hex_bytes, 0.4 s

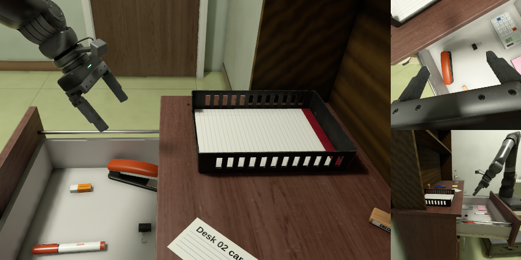R -169 410 609, 53 84 -9, -18 0 -98, 110. Camera 720, 2 60 80, 100 -4 0

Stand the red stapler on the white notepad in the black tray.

5AA67ABA880688A7D0000
